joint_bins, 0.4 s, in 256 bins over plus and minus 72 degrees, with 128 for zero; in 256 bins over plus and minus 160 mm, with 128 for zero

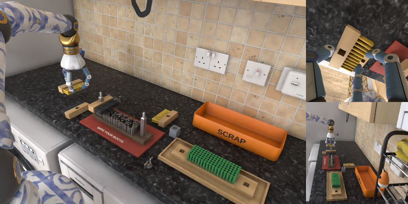R joints -63 56 -48 64 40 74 111, 512 380 91, 1 1 -100, -2 -100 -1, 58, tips 0 -55 147, 20 18 145, -23 17 145. Torso joints 573. Base. Camera 25 -342 526, 71 48 -51, 59 -81 6

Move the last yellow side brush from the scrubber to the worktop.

130 143 133 111 131 126 138 78 128 128 128 128 128 128 128 128 128 128 128 128 128
